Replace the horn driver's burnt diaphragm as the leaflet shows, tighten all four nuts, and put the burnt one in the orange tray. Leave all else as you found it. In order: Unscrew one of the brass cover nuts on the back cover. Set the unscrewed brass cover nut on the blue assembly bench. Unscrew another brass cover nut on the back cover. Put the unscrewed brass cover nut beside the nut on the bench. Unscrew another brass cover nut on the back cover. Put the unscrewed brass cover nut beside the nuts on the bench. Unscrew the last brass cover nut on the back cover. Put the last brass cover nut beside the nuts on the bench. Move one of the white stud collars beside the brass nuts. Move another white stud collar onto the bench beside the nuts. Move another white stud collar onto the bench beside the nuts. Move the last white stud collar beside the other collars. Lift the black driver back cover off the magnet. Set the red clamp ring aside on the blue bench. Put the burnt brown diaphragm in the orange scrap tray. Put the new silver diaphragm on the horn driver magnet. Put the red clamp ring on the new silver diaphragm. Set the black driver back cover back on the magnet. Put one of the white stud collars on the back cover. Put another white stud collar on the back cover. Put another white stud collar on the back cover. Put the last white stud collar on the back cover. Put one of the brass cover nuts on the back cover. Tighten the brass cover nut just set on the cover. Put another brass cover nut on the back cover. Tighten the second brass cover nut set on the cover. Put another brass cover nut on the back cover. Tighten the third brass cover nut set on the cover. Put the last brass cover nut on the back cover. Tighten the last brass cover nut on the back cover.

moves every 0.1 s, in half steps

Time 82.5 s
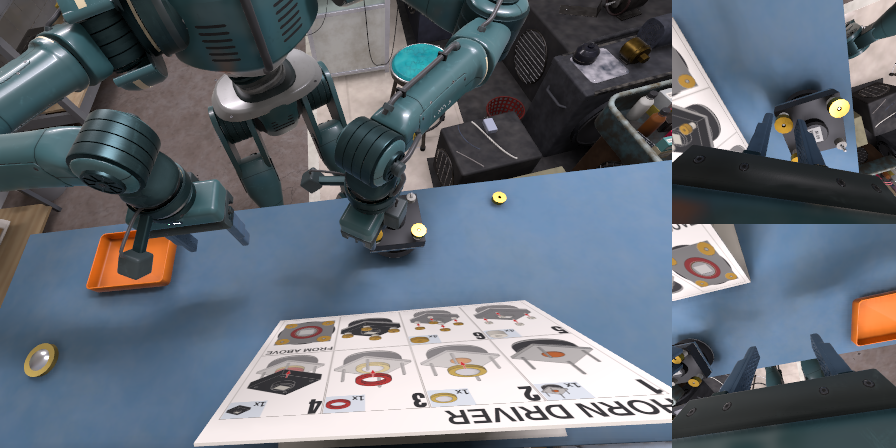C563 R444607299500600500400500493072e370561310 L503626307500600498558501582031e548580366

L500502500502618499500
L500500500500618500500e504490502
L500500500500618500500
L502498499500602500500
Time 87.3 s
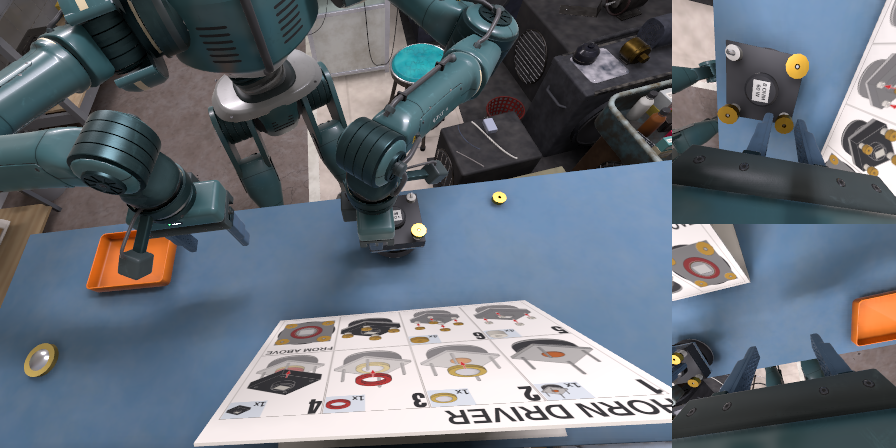C563 R444607299500600500400500493072e370561310 L503626306500600499502499400031e547586366

L500500500500618500500
L500500500500620500500
L500500500500620497500e503484500
L500500500500618497500
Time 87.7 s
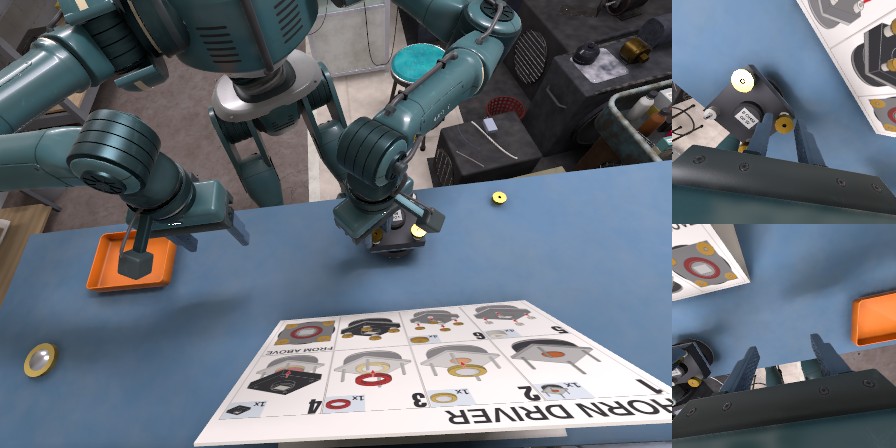C563 R444607299500600500400500493072e370561310 L503626307500600499417499445031e548584366

L500500500500618500500
L500500500500618500500
L500500500502618499500
L500500500502618499500e503486500
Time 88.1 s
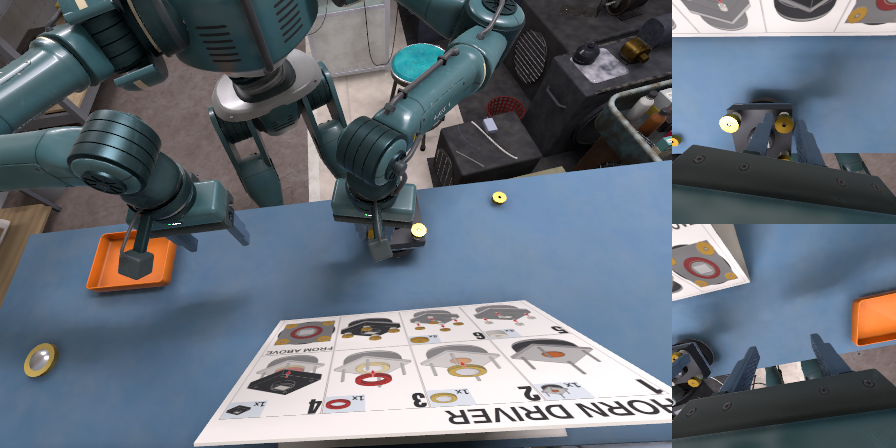C563 R444607300500600500400500493072e370561310 L503626307500600499404500529031e548583366

L500500500500618500500
L500498500500618500500
L500498500500620500500
L500500500500620497500
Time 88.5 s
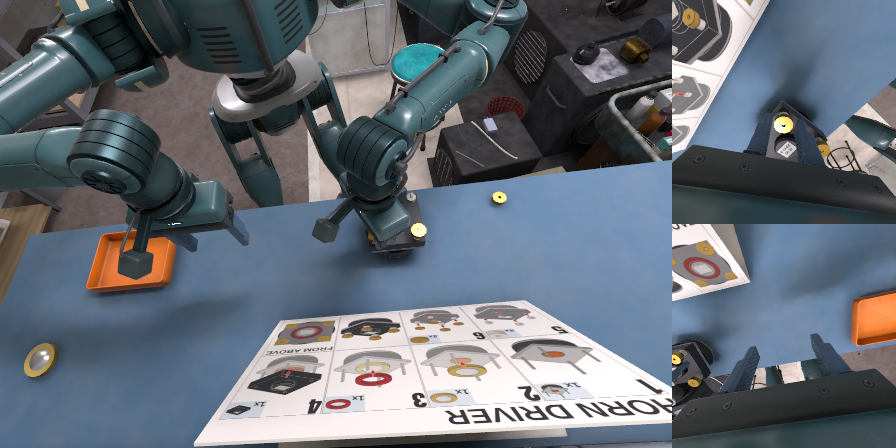C563 R444607300500600500400500493072e370562310 L503626307499600499463501593031e548581366

L500502500500618497500e499492498
L500500500500618500500
L500500500500618500500
L500502500500618500500
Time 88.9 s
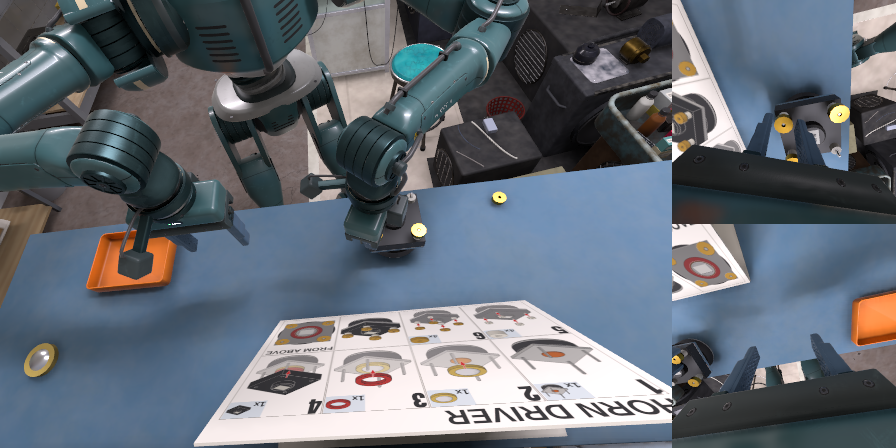C563 R444607300500600500400500493072e370561310 L503626307500600499537501593031e548580366

L500500500500620500500e502488499
L500500500500618500500
L502498499499618498500
L500498500499612498500
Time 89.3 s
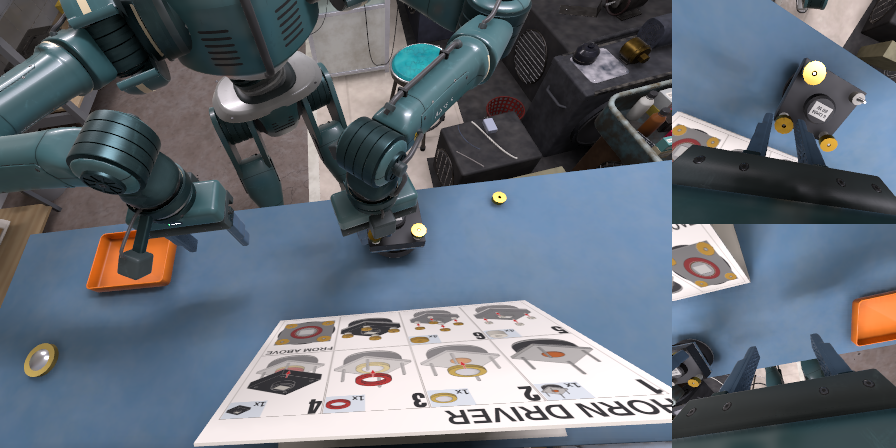C563 R444607299500600500400500493072e370562310 L503626307500600499596501529031e549579366

L500500500502588499500
L500500500502560499484
L500500500500530500500
hold
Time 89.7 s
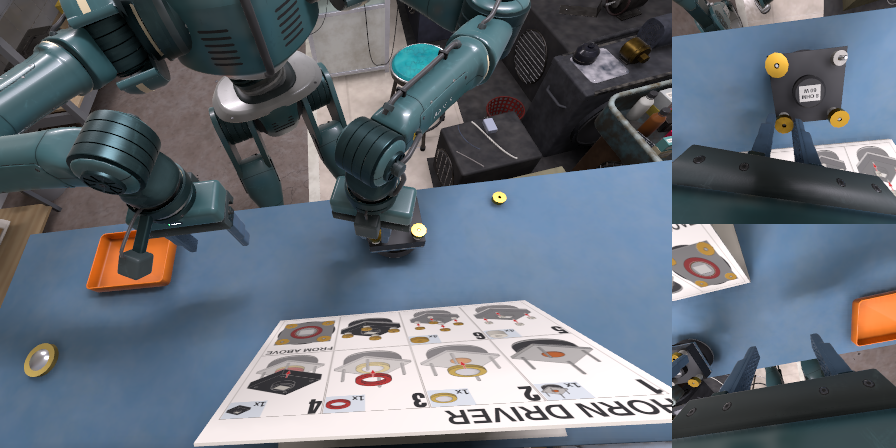C563 R444607299500600500400500493072e370562310 L503626307500600499596500471023e549579366

hold
L500500500500492500500
L500500500500452500492e503492503
L500500500500410500500
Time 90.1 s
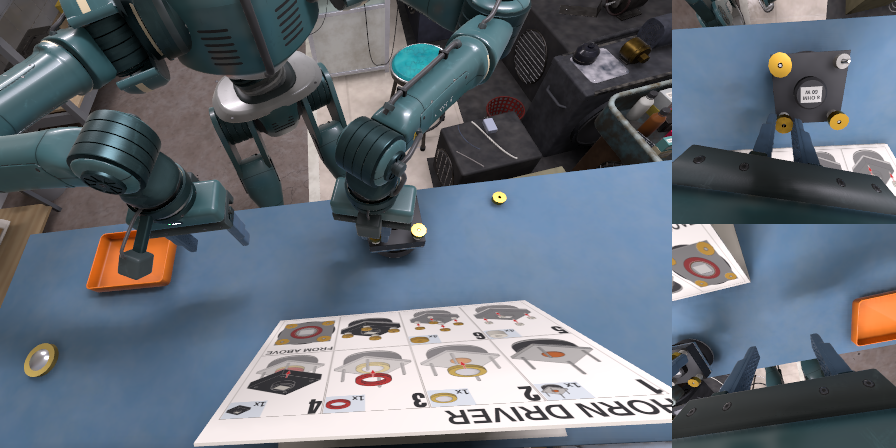C563 R444607300500600500400500493072e370562310 L503626307500600499599500485022e549578366

L500500500498392501500
L500500500498388501500
L500500500498386501500
L500500500500386503500
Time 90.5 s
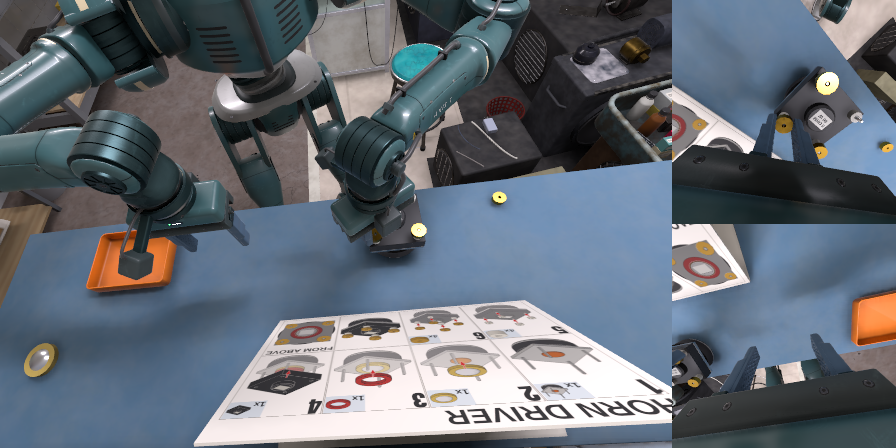C563 R444607300500600500400500493072e370561310 L503626307500600499578501563022e548580366

L500500500500388503500e500502500
L500500500498388501500
L500500500500386500500
L501500502500388500500
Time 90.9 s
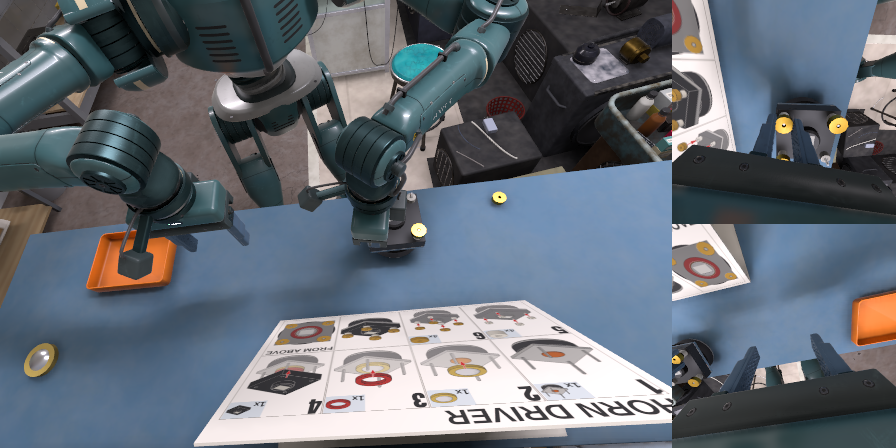C563 R444607299500600500400500493072e370561310 L503626306500600499515501599022e548581366

L501500502498388501500e500504500
L501500502498386501500
L501500502498386501500e499504498
L501500502500388500500
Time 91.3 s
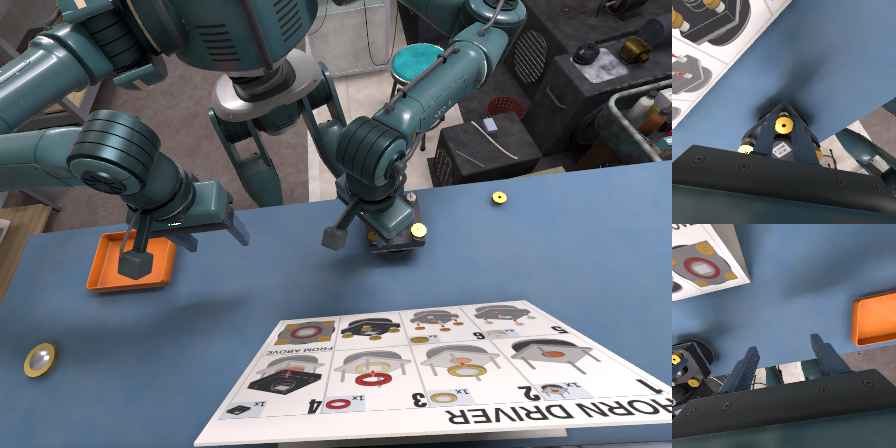C563 R444607299500600500400500493072e370561310 L503626306500600498436501577022e548582366

L501500502500388500500e500502500
L501500502501388502500
L501500502500386503500
L501500502498386501500
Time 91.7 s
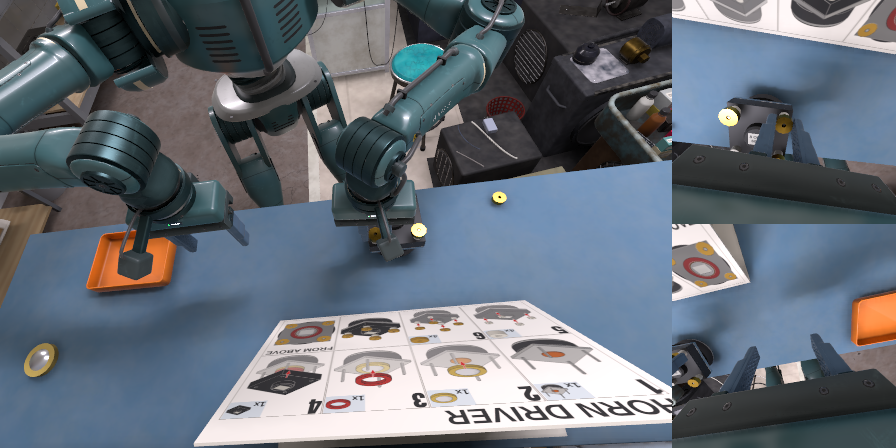C563 R444607299500600500400500493072e370561310 L503626306500600499400500493022e548583366

L500500500500386500500e498506501
L500500500501386502500
L500500500498388501500
L498500501498386501500e500506500
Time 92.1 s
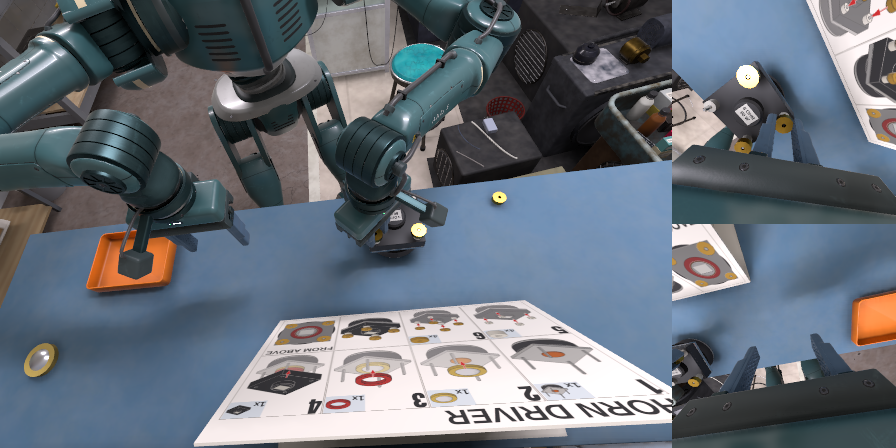C563 R444607300500600500400500493072e370561310 L503626306500600499431499428022e547585366

L498500501498386501500
L498500501498388501500
L500500500498388501500
L500500500498394501500e497510500
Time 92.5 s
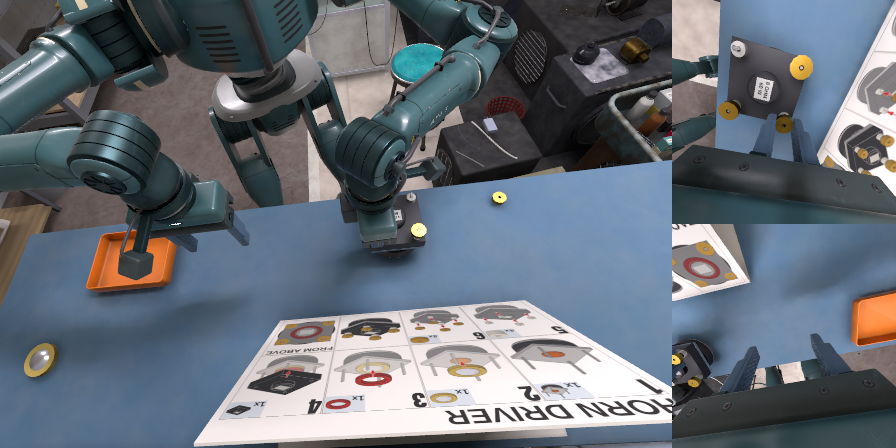C563 R444607299500600500400500493072e370561310 L504626306501600499509499400022e546587366

L500500500498434501500
hold
hold
hold
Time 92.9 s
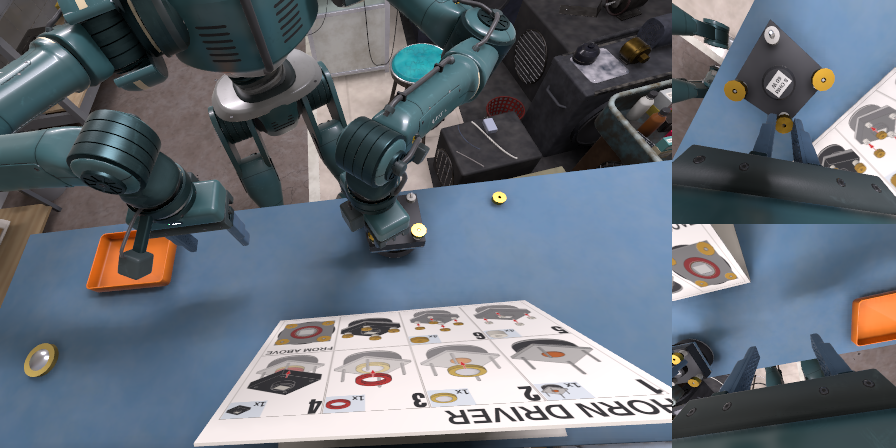C563 R444607299500600500400500493072e370561310 L504626306500600499547499412022e546588366

L500500500500500500510
L500500500500500500509
hold
L500500500
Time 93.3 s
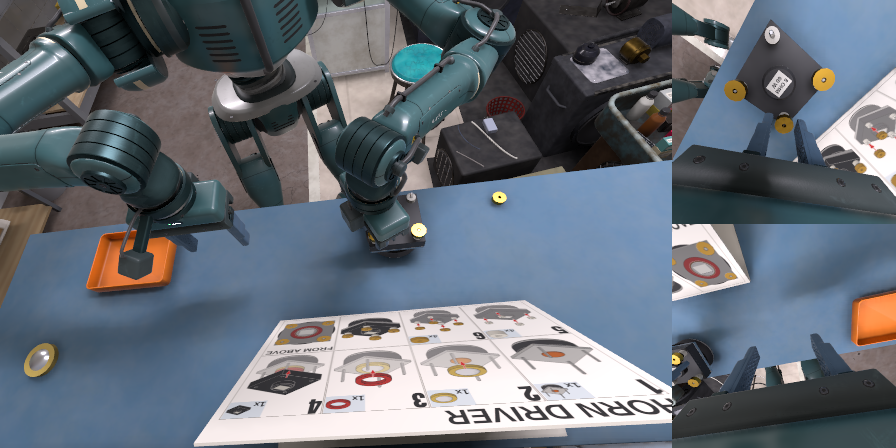C563 R444607300500600500400500493072e370561310 L503626307500600499547499412031e546588366

L500500500500524500500
L500500500500568500500
L500500500500598500500
L500500500500608500500e506484501
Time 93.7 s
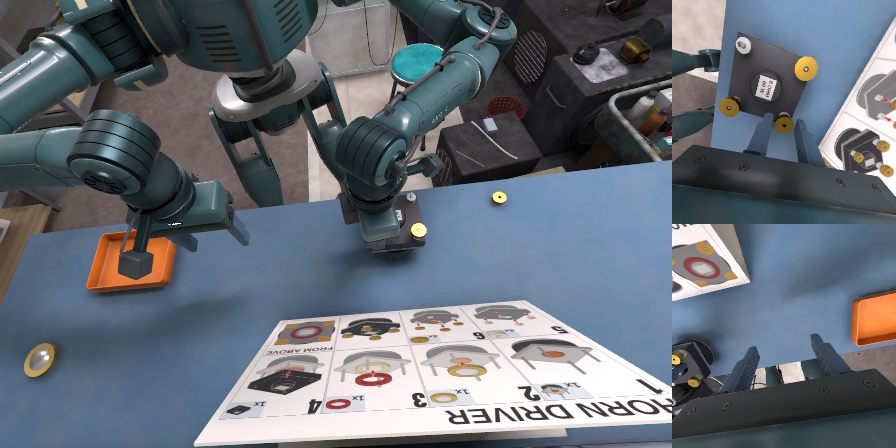C563 R444607299500600500400500493072e370561310 L503626307500600499515499401031e547587366

L500500500500610500500
L500500500500610500500
L500500500500610500500
L500500500502610499500
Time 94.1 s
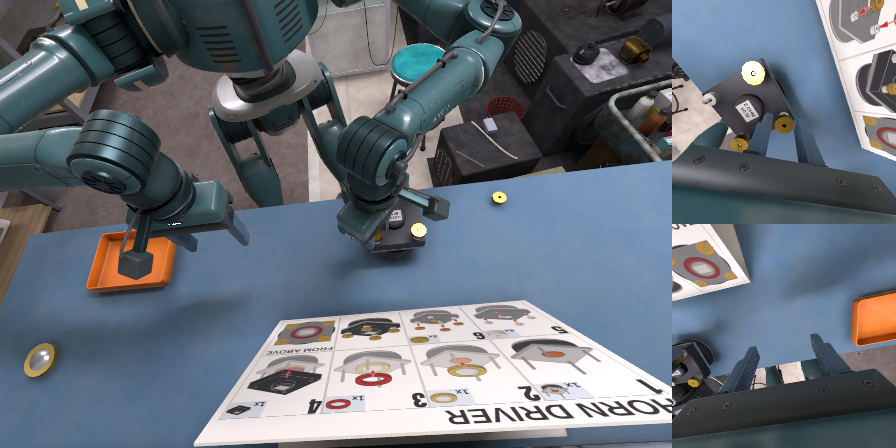C563 R444607299500600500400500493072e370561310 L504626307500600498430499428031e548585366

L500500500502608499500e503486500
L498500501500610500500
L500500500500610500500
L500500500500610500500
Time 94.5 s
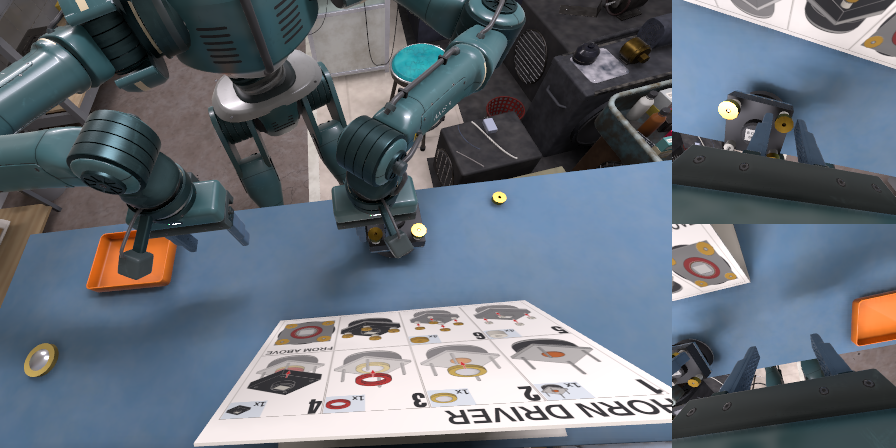C563 R444607300500600500400500493072e370561310 L503626307500600499400500502031e548583366

L500500500499610498500
L500500500499610498500e502488499
L500500500502608499500
L502500499502610499500
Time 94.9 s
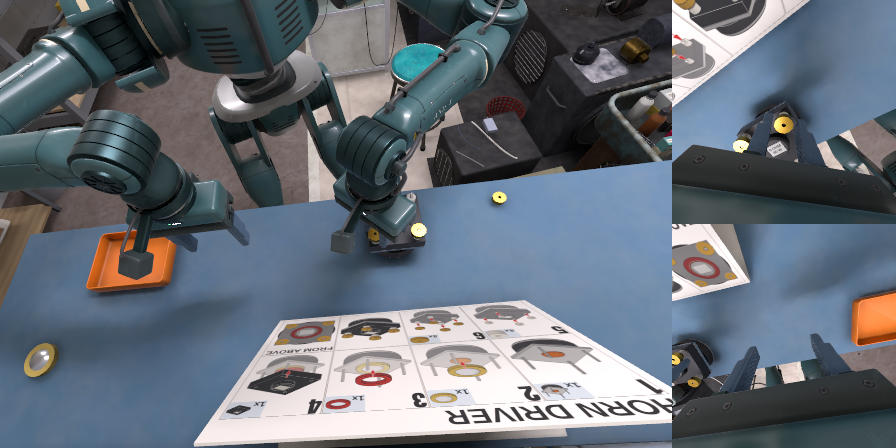C563 R444607300500600500400500493072e370562310 L503626307500600499433501574031e548581366

L500500500500610500500
L500500500500610500500
L500500500500610500500e500492500
L500500500499610498500
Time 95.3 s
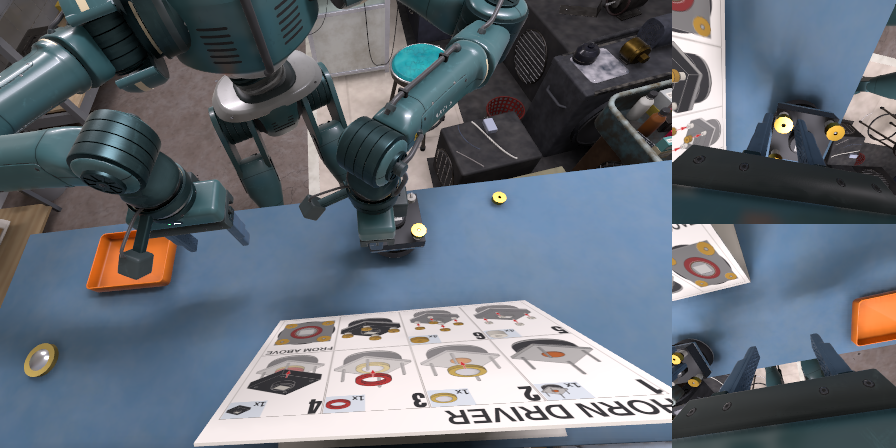C563 R444607300500600500400500493072e370561310 L503626307500600499509501600031e548580366

L500500500499596498500
L500502500502570499500
L500500500500542500484
L500500500500518500500
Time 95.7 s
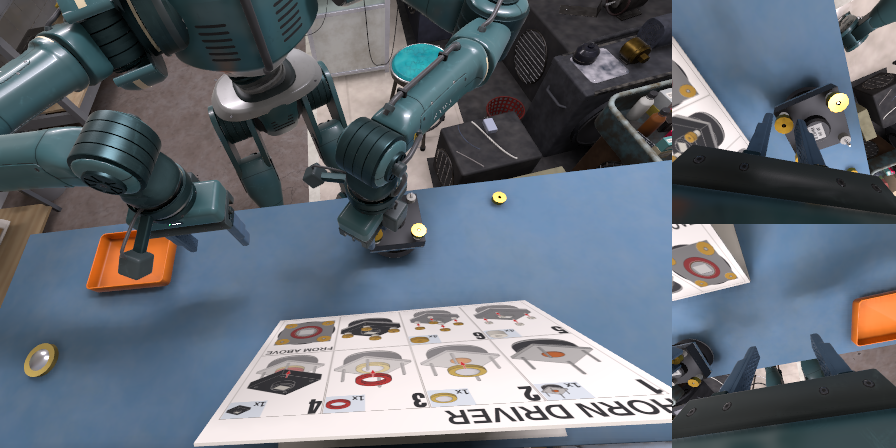C563 R444607299500600500400500493072e370561310 L503626306500600499557501582031e548580366

hold
hold
L500500500500474500500
L500500500500428500500e499500498
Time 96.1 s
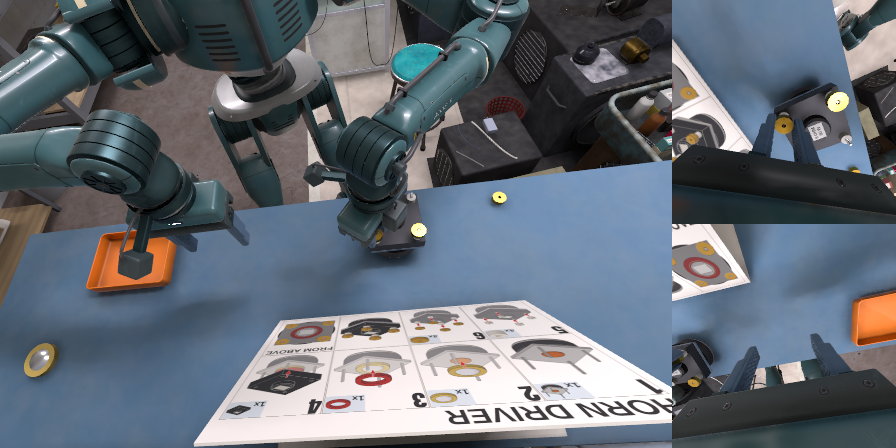C563 R444607299500600500400500493072e370561310 L503626307500600499555501584024e548580366

L500500500500398500500
L501500502500388500500
L501500502500386500500e500502500
L501500502500386500500
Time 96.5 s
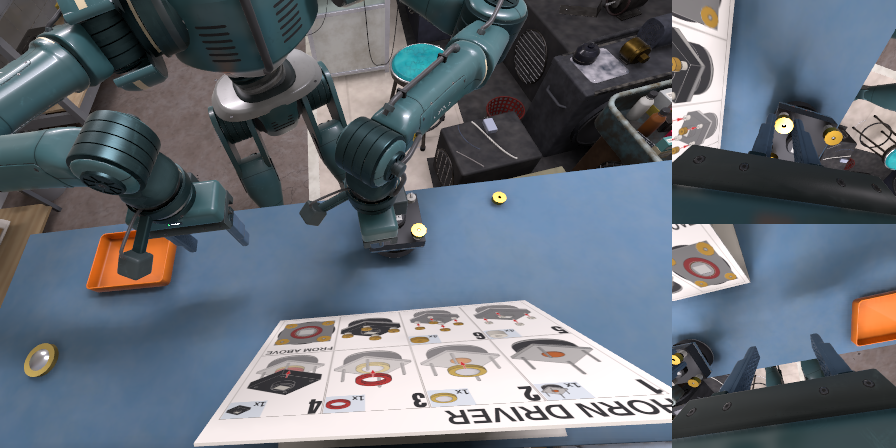C563 R444607299500600500400500493072e370561310 L503626306500600499477501597024e548581366

L501500502498386501500
L501500502498384501500
L501500502500386500500e500502500
L501500502500388500500
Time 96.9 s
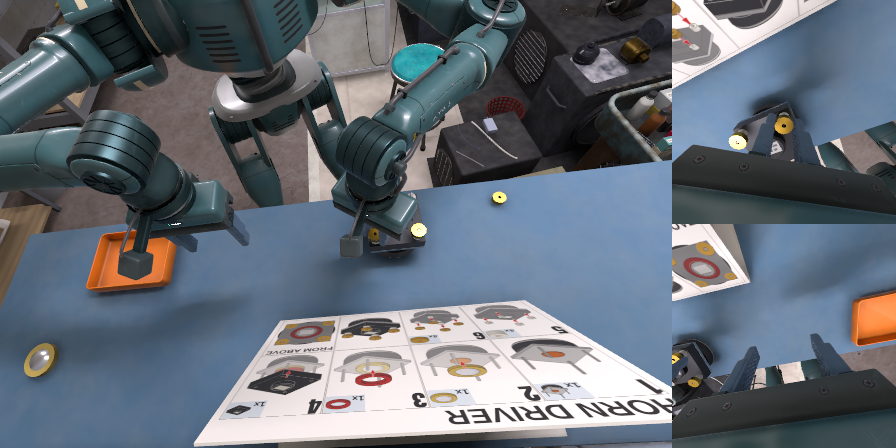C563 R444607299500600500400500493072e370561310 L503626306500600498417501556024e548582366

L501500502500384500500
L501500502500386500500
L501500502498386501500e500504500
L500500503498386501500
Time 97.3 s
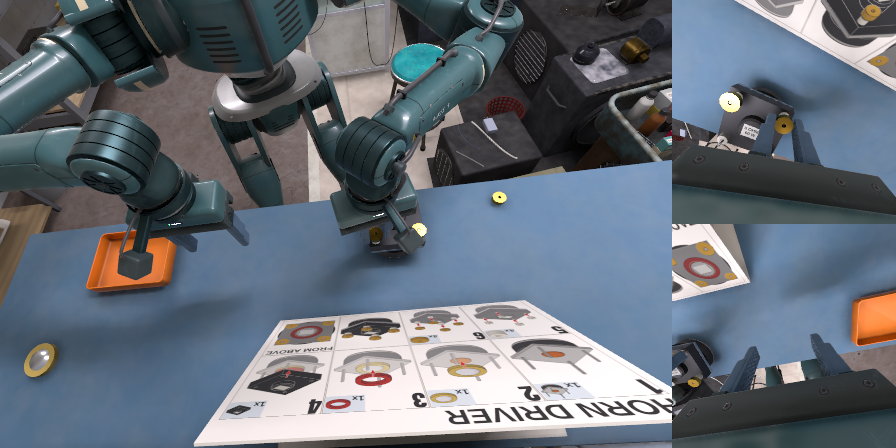C563 R444607299500600500400500493072e370561310 L503626306500600499406500465024e548583366

L500500503500384503500
L498500501500384503500
L498500501501386502500e497506500
L498500501500386503500
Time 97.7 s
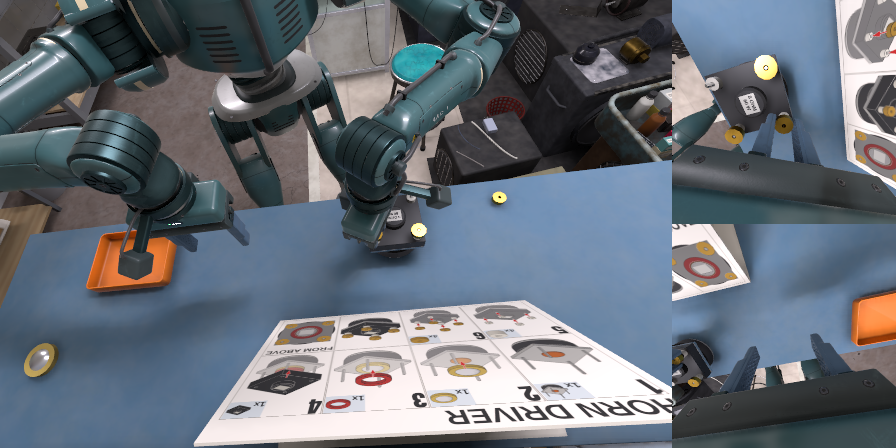C563 R444607300500600500400500493072e370561310 L503626307500600499466499406024e547585366

L500498500498386501500
L500494500500386500500
L500494500500412500500e500500500
L500498500500456500500
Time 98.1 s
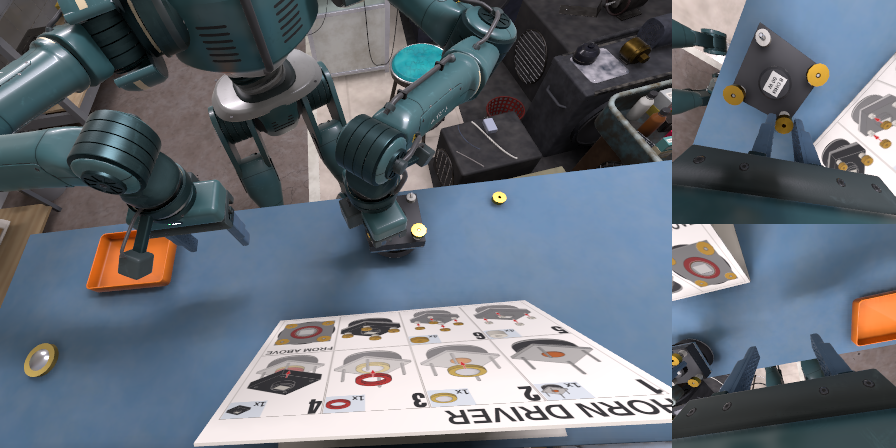C563 R444607300500600500400500493072e370561310 L503625307500600499542499409024e547587366

hold
hold
hold
L500490500
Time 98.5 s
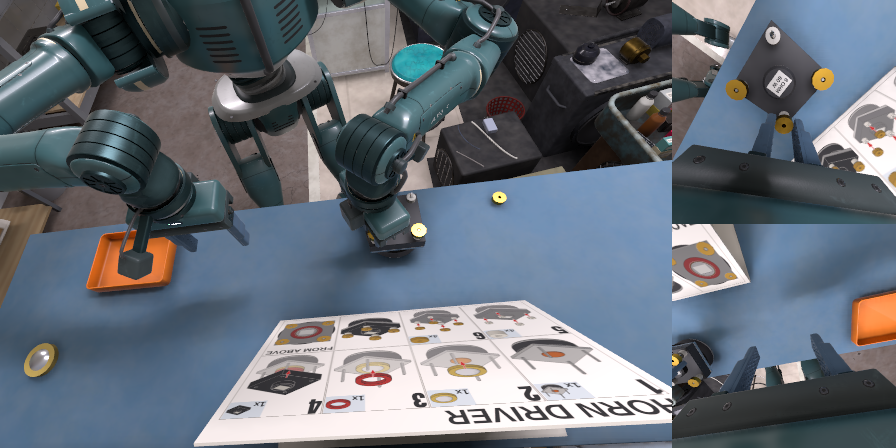C563 R444607299500600500400500493072e370561310 L503625307500600499547499412024e547587366

L504482502500504500500
L522482505500522500500
L549486509500544500500
L578492517500568500500e549476538
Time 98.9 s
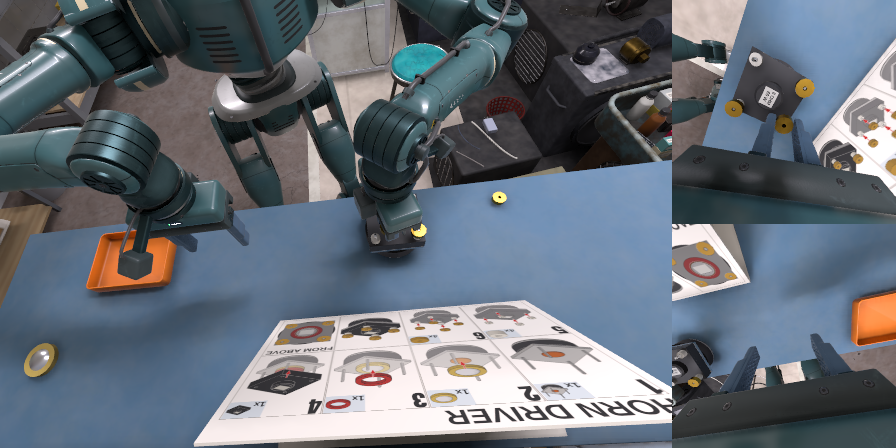C563 R444607299500600500400500493072e370561310 L509621308500600499531499405024e550585368

L597496522500586500500e557470549
L610496524500594500500e558482559
L614498526502594499500e551492559
L617502526502596499500e545494559
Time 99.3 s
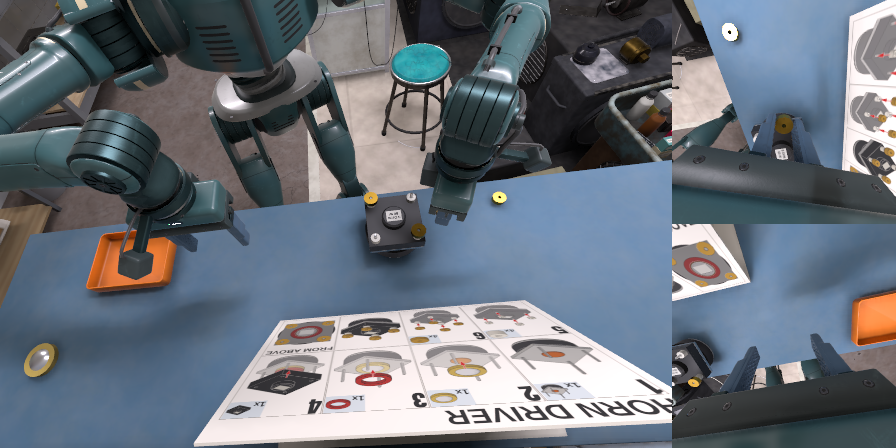C563 R444607300500600500400500493072e370561310 L535621313500600499458499409024e562581380

L615508525502596499500e538496557
L614520523500596500500e533500553
L604538524500596500500
L585560519500596497500
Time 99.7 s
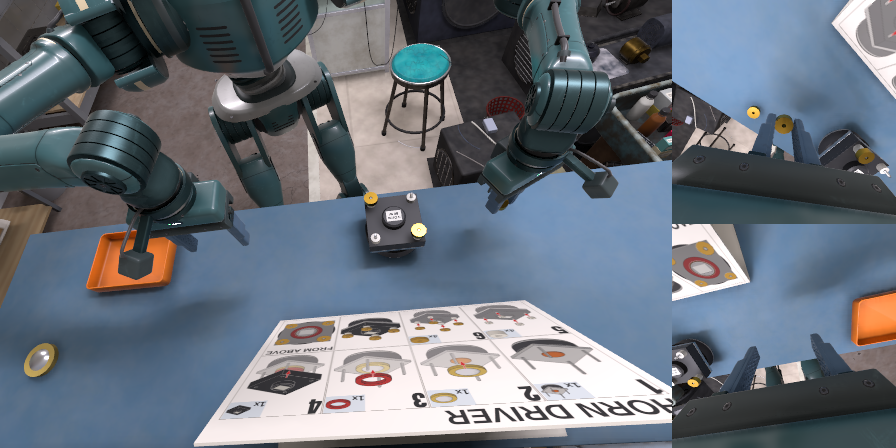C563 R444607300500600500400500493072e370561310 L558627318499600499409499459024e570581391

L560572513500592497500
L535570508499578498500
L515560503500558500500
L504546502500534500500
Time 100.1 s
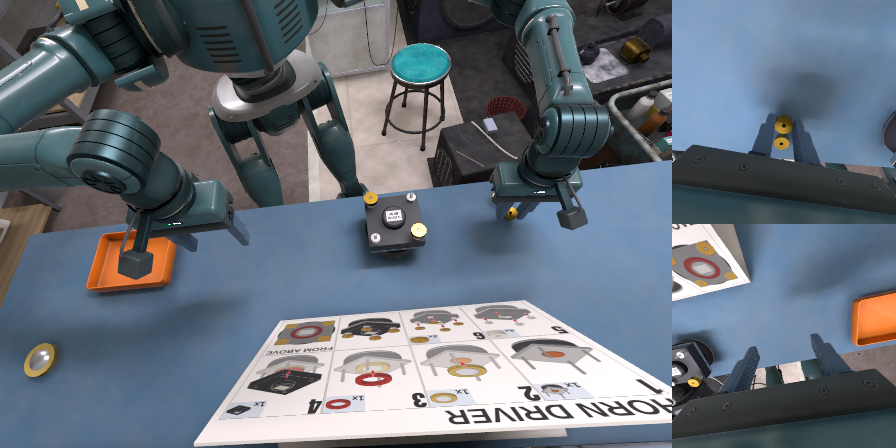C563 R444607300500600500400500493072e370561310 L565640319500600499400500507024e571586395

L500532500
L500518500
L497510500
hold
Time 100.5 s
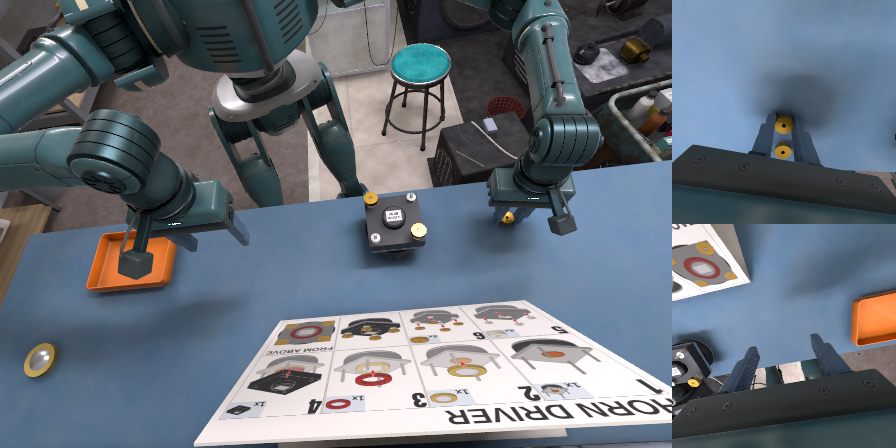C563 R444607300500600500400500493072e370561310 L565645319500600499401500512024e570588395

hold
hold
L500502500500500500510
L500502500500500500509
hold
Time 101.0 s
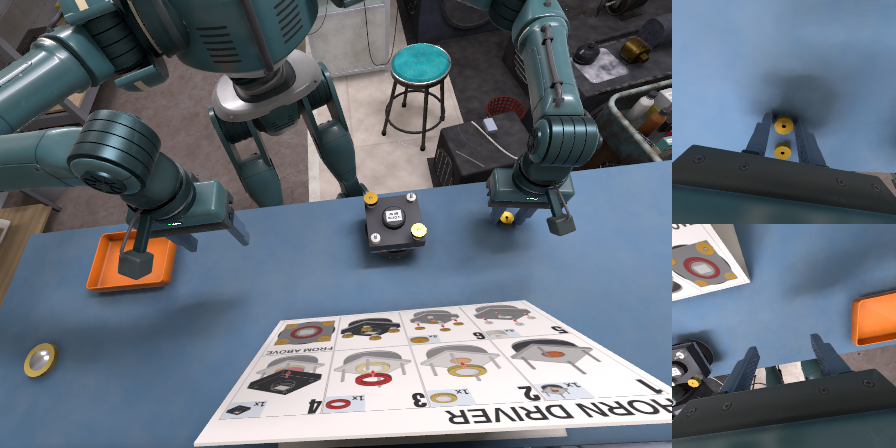C563 R444607299500600500400500493072e370561310 L565645319500600499401500512033e570589395

hold
L500494500
L500484500
L499474498500514500500
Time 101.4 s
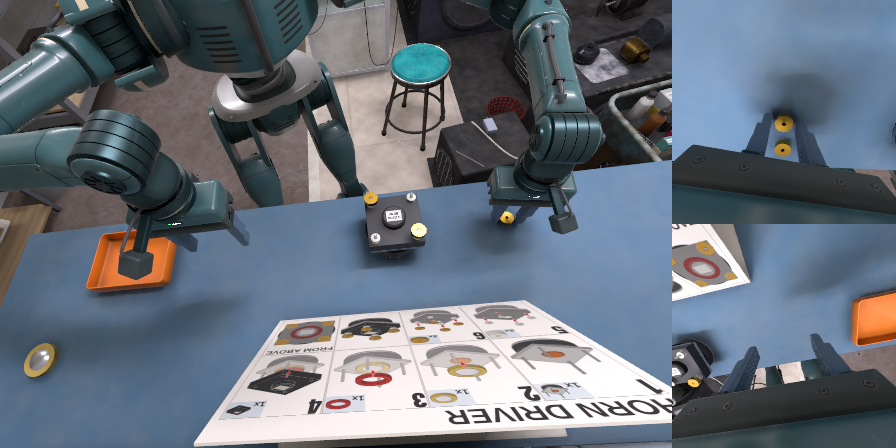C563 R444607299500600500400500493072e370561310 L565643319500600498401500512033e570588395

L497466500500536500500
L493460498500562500500
L486450496502586499500
L472448491502600499500
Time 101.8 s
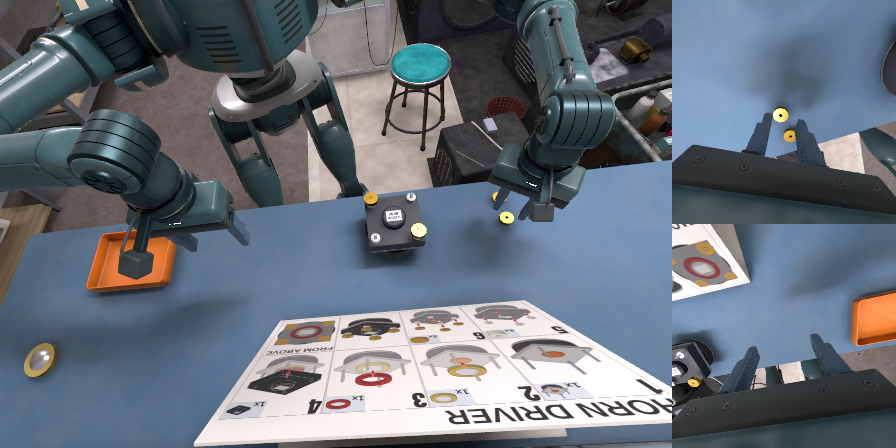C563 R444607300500600500400500493072e370561310 L563635319500600499415501552033e571585394

L459448487500604500500
L447454486500604500500e491478479
L436462482500604500500e486476470
L428470478500604500500
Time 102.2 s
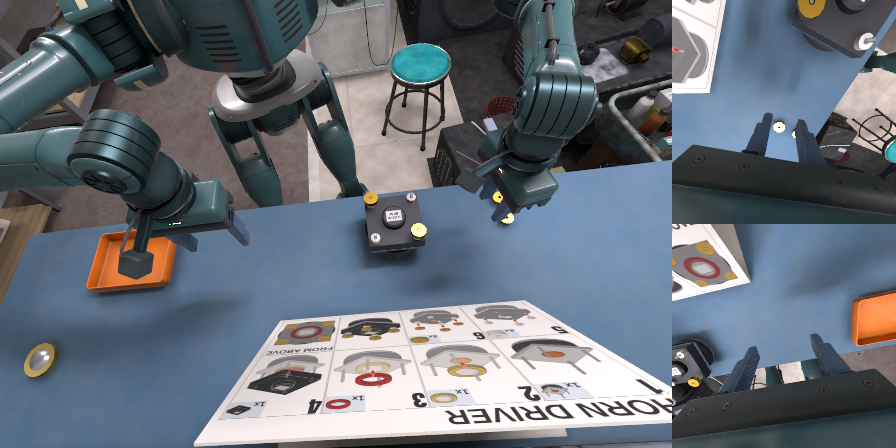C563 R444607300500600500400500493072e370561310 L550624315500600499486501599033e568580389

L426480478500604500500
L427486480500602500500
L427492480499604498500
L431496479499604498500e474492465
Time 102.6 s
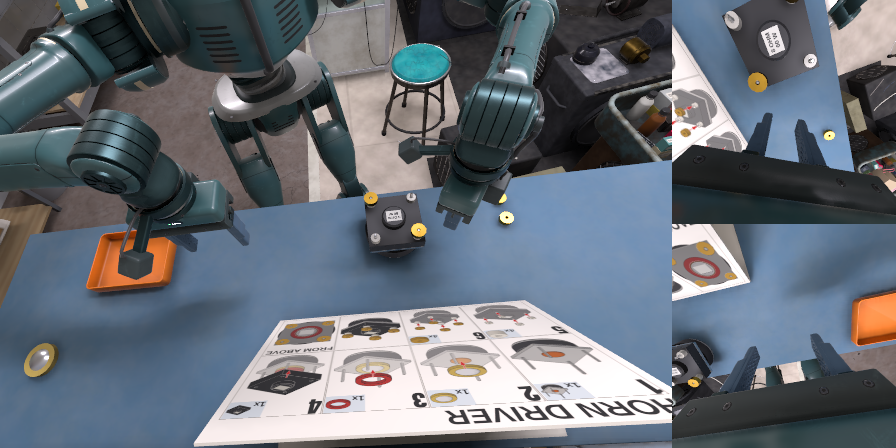C563 R444607300500600500400500493072e370561310 L536621312500600499551501586033e563579381

L439500482500604500500e476492470
L450500486500604500500e479494474
L460502489500604500500e481496477
L472502491500592500500
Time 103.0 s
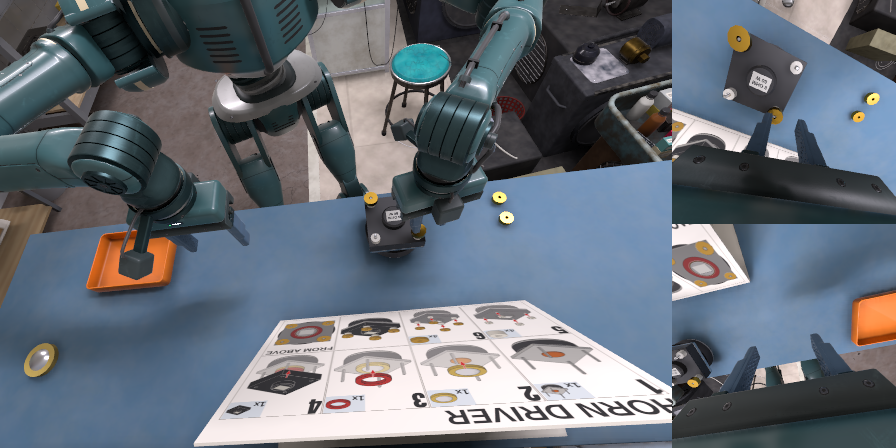C563 R444608300500600500400500493072e370562310 L524622308500600499599500516033e558577375

L479500494500574500500
L487502497500552500500
L493504498500526500500
L496502498500510500500
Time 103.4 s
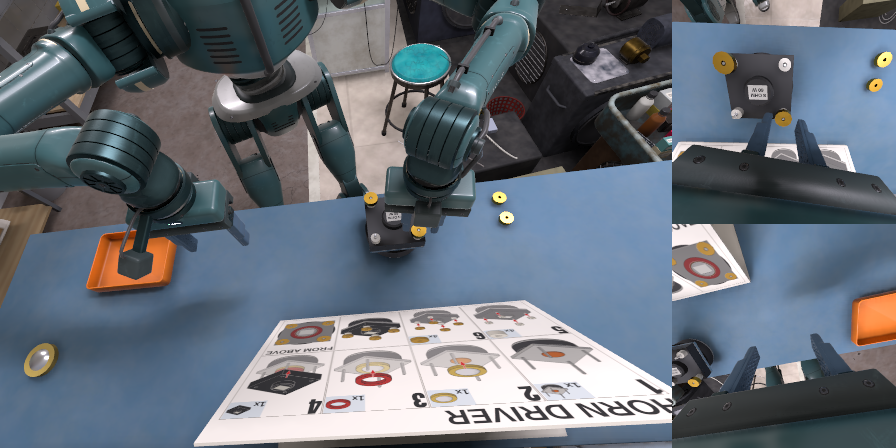C563 R444607299500600500400500493072e370562310 L522622308500600499599500485033e557577373

hold
L500500500
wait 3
L501514502
L501526502
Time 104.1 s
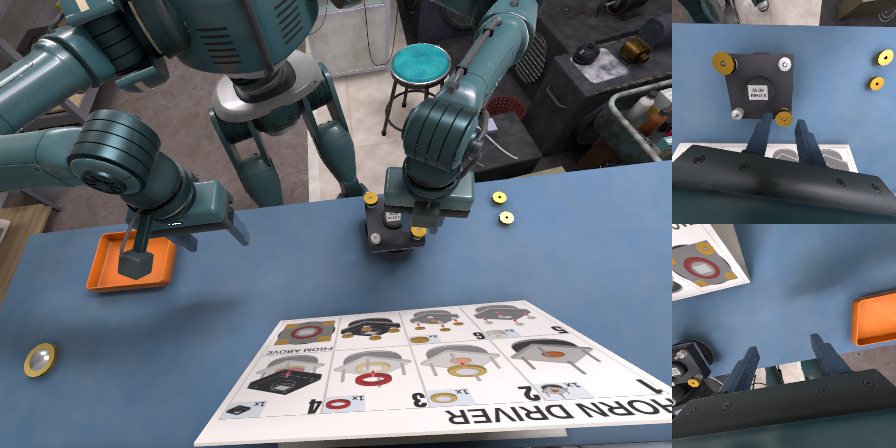C563 R444607300500600500400500493072e370562310 L521622307500600499599500484033e557578373

L501524502
L500512500
L500504500
hold
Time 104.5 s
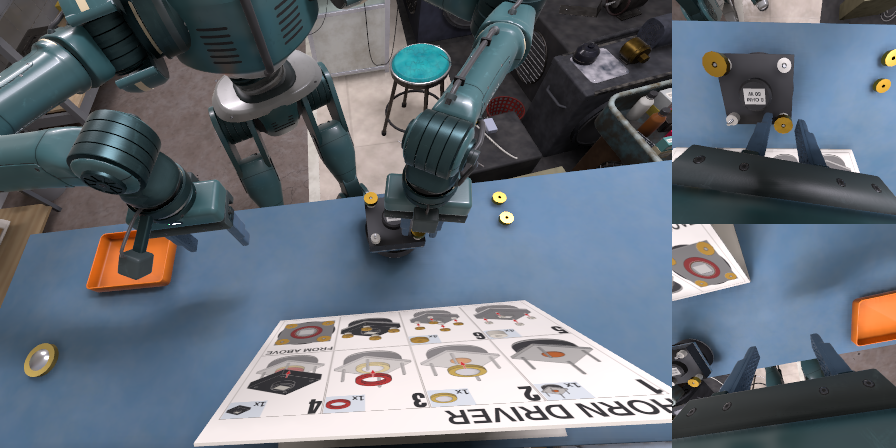C563 R444607300500600500400500493072e370562310 L522626308500600499599500484033e557580374

hold
hold
L500500500500500500482
hold
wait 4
